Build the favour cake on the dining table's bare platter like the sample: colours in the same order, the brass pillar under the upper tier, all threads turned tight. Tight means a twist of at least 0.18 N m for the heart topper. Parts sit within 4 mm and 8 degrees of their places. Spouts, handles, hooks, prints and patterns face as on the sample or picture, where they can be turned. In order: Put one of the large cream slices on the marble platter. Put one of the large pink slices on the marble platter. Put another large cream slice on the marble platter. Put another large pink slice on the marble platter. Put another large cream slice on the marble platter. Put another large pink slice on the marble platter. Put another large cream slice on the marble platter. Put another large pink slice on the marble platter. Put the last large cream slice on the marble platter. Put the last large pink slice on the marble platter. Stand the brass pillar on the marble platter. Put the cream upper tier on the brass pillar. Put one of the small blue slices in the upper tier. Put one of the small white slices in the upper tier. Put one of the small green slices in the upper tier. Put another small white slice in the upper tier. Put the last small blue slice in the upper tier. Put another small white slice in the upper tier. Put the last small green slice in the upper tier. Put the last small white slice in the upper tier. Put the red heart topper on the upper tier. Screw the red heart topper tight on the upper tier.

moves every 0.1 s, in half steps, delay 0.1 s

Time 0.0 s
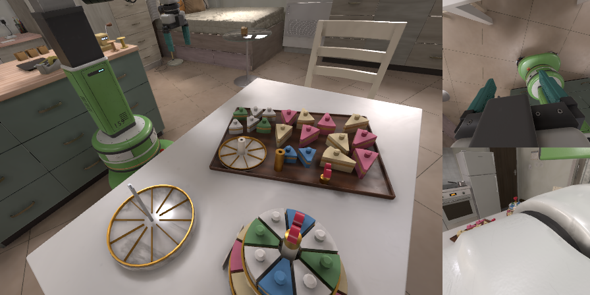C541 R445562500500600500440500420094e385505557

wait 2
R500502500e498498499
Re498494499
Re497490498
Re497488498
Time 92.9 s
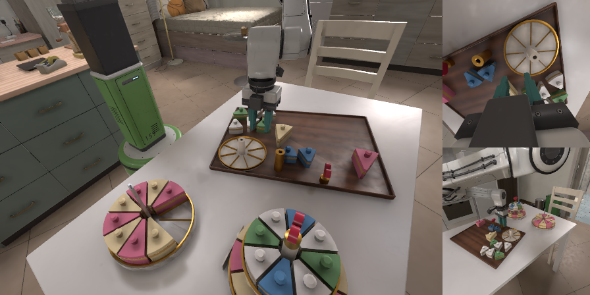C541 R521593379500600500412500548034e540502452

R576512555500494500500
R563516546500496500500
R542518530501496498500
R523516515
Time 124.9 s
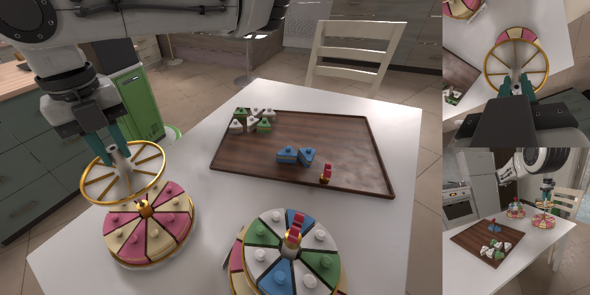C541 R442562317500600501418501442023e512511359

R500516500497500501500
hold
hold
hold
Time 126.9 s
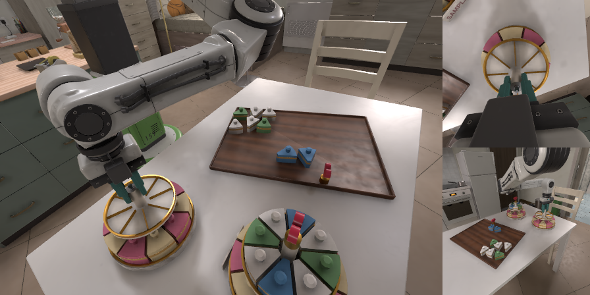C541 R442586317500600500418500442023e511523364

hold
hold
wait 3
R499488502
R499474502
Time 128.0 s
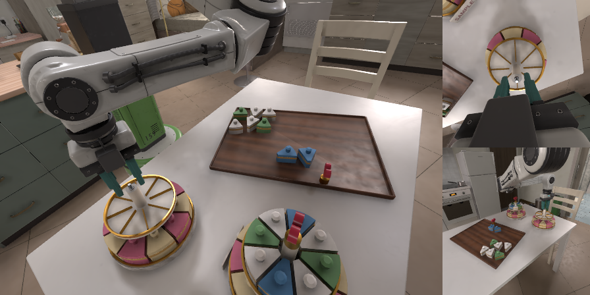C541 R443575318500600500419500441034e514517364

R577468539500474500500e560488561
R591500548502468501500e563506582
R596520551502466501500
R594528550500468500500
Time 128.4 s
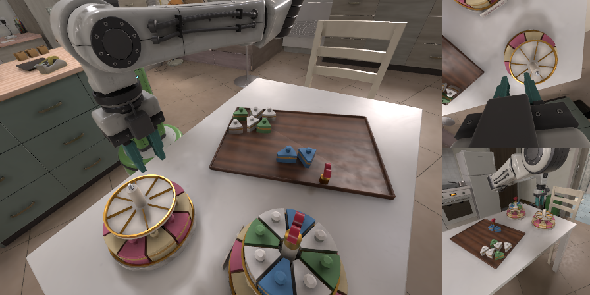C541 R458569325500600500431500428034e524516375

R595532548501468498500
R595532548501468498500e538512602
R595532548500468500500e533506603
R594532550500468500500
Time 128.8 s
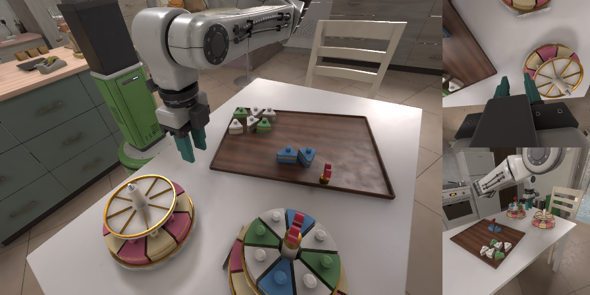C541 R480577337500600500452500412034e535520403

R594532550500468500500
R593532547501468498500
R595532548501468498500e505502590
R594532550500468500500e501500589
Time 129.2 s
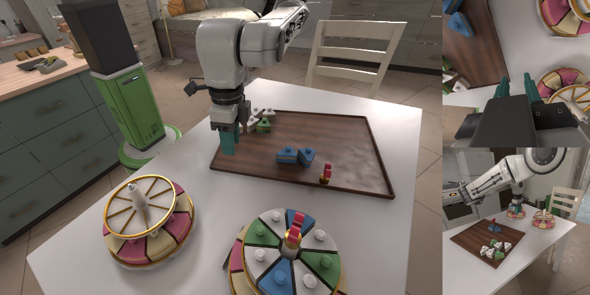C541 R498583346500600500472500404034e538522419

R594530550500468500500e495502583
R593532547500468500500e491506575
R593534547500468500500e488506566
R591534548500468500500e486508558
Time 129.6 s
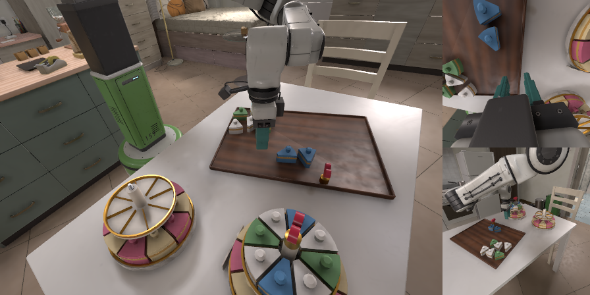C541 R518590356500600500495500400034e537523437

R580534543500472500500e487508544
R565534533500478500500
R543528521501486498500
R523520513501492498500
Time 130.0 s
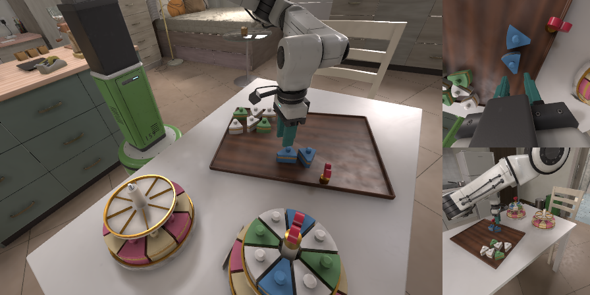C541 R537598366499600500517500401034e534525448

R508512506
hold
hold
hold
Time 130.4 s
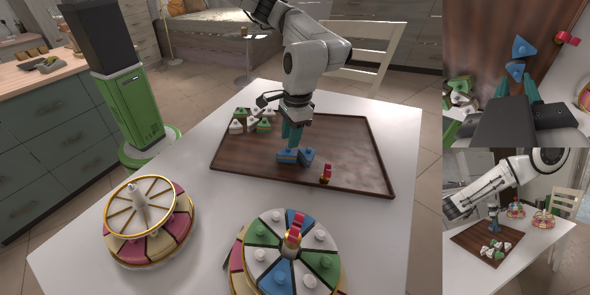C541 R538600367500600500519500402034e533526448

R498512499
R499526497
R499536497
R500534500500500500480
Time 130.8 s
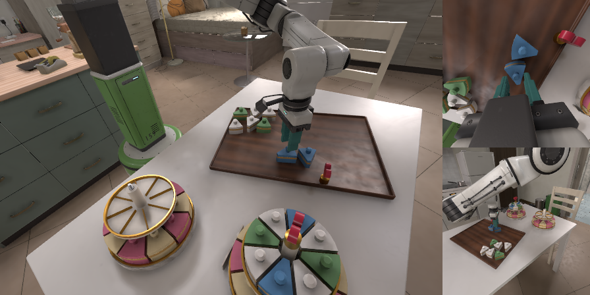C541 R538604367500600500519500402034e533527448

R500524500
R500514500
hold
hold
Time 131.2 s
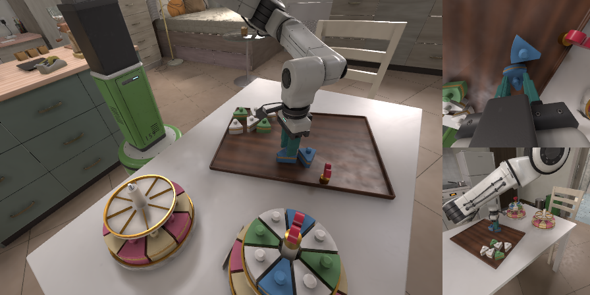C541 R538609367500600500519500402026e531530447

hold
hold
hold
R500498500500500500496
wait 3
R498488499
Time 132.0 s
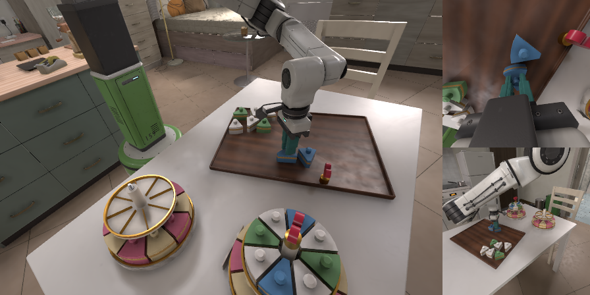C541 R538609367500600500519500402016e531530447

R492476497500504500500e508484503
R481460490500512500500e514476497
R467448481500522500500e517474489
R453448474500532500500e519474479
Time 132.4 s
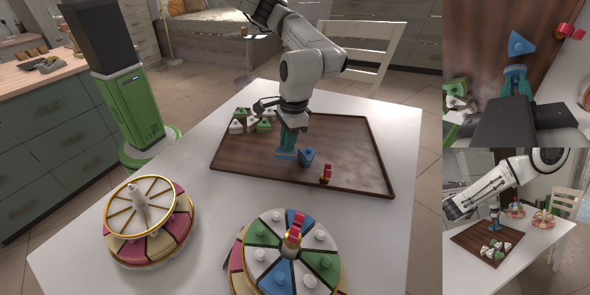C541 R536603365500600500513500401016e533527447

R445454471500536500500
R442464469500538500500
R441468466500540500500
R441472466500540500500
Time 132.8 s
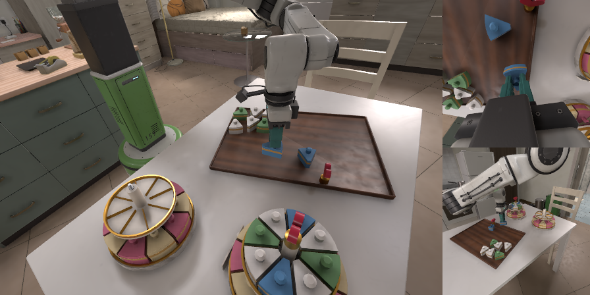C541 R523593358500600500482500402016e537522439

R443474467500540500500e513482451
R443474467500538500500e511482447
R442476469502538501500e509484446
R440476468501540503500
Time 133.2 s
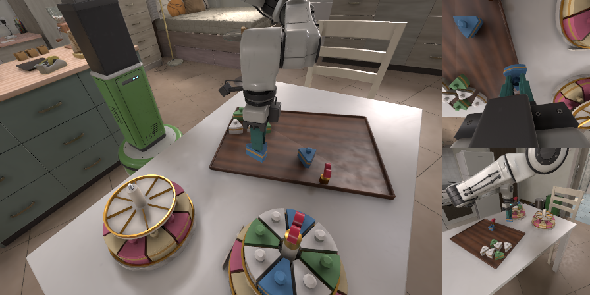C541 R510587351500600500455500411016e539519427

R443476467499540502500
R443474467500538500500
R440476468500538500500
R440476468500540500500
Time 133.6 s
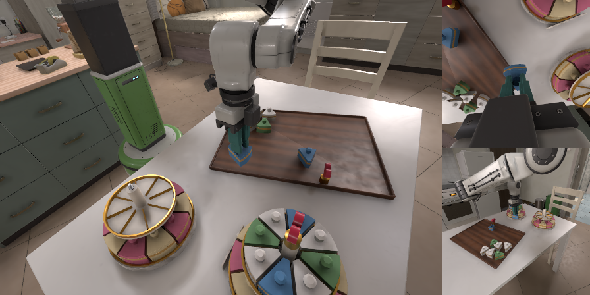C541 R499583345500600500434500425016e540517418

R443476467500540500500e497480436
R443476467500538500500
R443476467500538500500
R441476466499538502500
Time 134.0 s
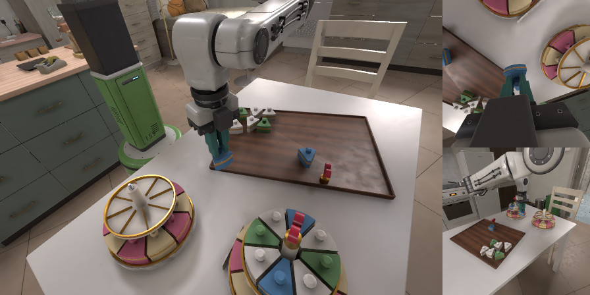C541 R485577337500600500413500450016e538513400

R441474466499538502500
R442474469500540500500
R442476469498540499500e477476432
R443476467500538500500
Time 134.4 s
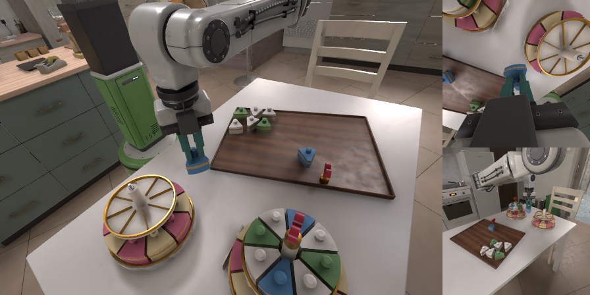C541 R474573331500600500403500474016e534511390

R443476467500538500500
R442476469500540500500
R442476469500540500500
R441474466499538502500
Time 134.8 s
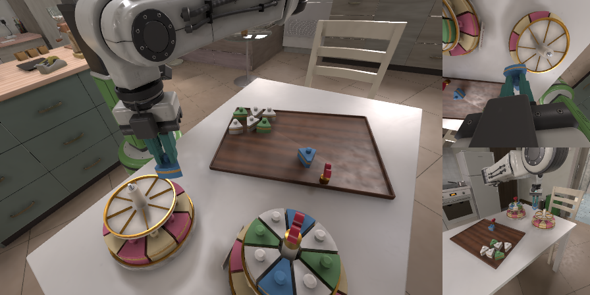C541 R461567323500600500400500507016e526506373

R441476466499538502500e459476442
R443478467500540500500
R443480467500540500500
R442484469500538500500
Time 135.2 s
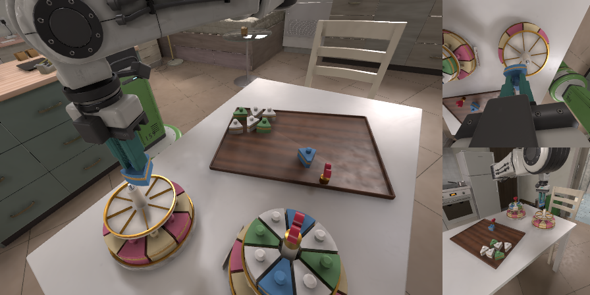C541 R448562316500600500406500535016e517502361

R442490469497538501500
R443506467497538501500
R446524469500536500500
R463550480500524500500e462520477
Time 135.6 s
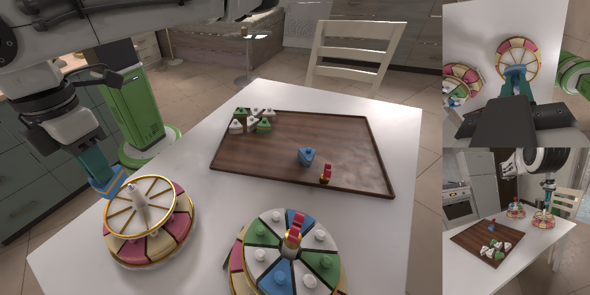C541 R437562310500600500418500557016e509501354

R482566491500512500500e480530494
R497558498e492528502
R500538500e498518503
R500516500
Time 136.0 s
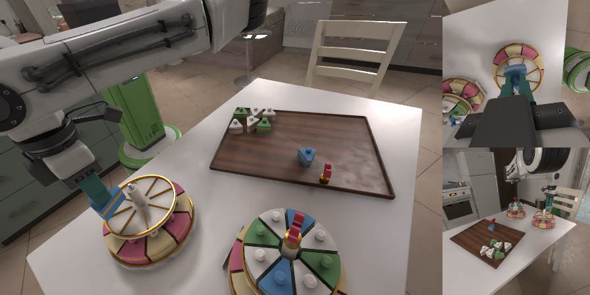C541 R434575308500600500423500564016e503507351

R500504500
hold
hold
R502510501
R503522499
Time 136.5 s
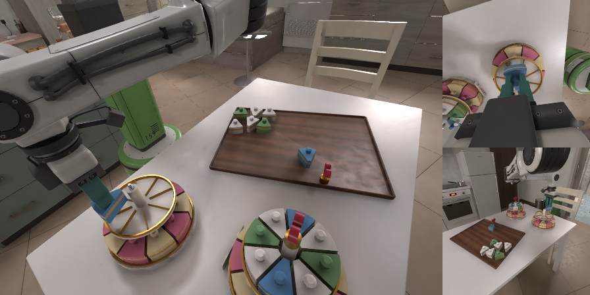C541 R434576308500600500423500564016e503508351

R501532498
R500534500
R499532502
R500524500
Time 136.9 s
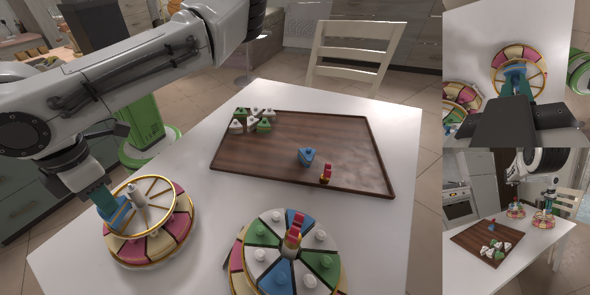C541 R434582308500600500423500564016e502511352

R500516500
R500508500500498500510
hold
hold
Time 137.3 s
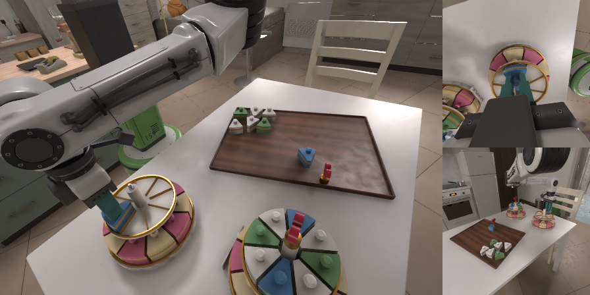C541 R434586308500600500422500563016e502513352

hold
hold
hold
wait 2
R500488500
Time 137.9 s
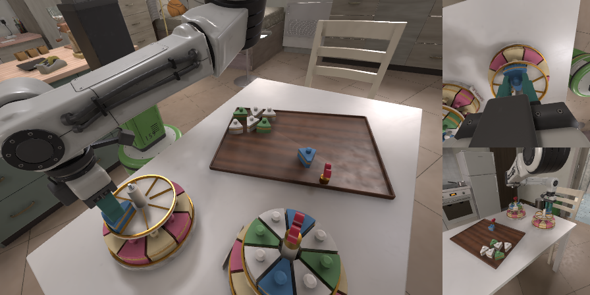C541 R434586308500600500422500563026e502513352

R502474501
R506454506e513472499
R511440517e524464504
R531446544500496500500e546474525
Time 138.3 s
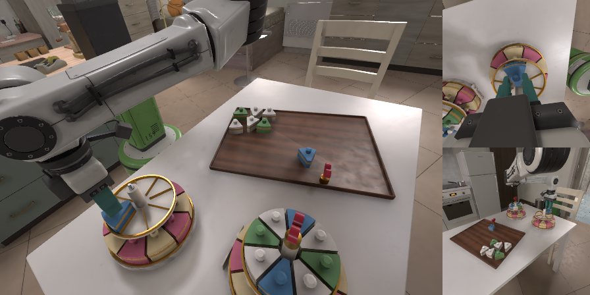C541 R435579309500600500422500563026e505508353

R550464569500494500508e566486548
R562488584500492500500e574494563
R563504590500492500500e572500572
R565514591500492500500
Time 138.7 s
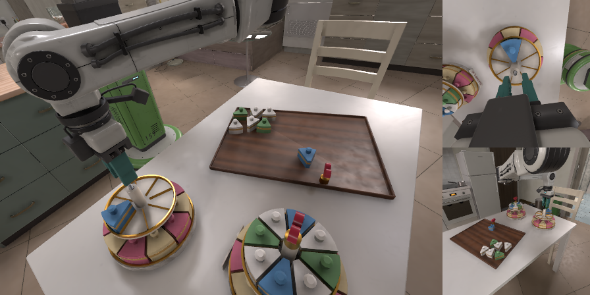C541 R444573321500600500420500560026e516506361

R565518591501492498500
R563522590503492499500
R561520588502492501500e555500594
R564520588500492500500
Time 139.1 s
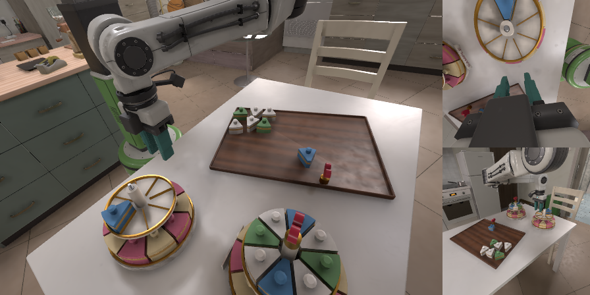C541 R457576340500600500417500555034e530509379

R564520588501492498500
R564520588501492498500
R561518588500492500500
R561518588502492501500e528478624
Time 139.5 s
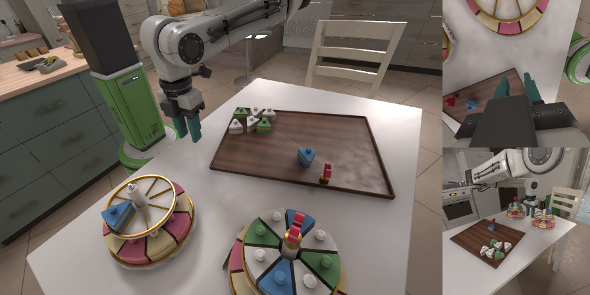C541 R471581359500600499413501550034e540508402

R564520588502492501500e517472626
R564520588501492498500e511468629
R563518590501492498500e501464630
R563518587500494500500e490460632
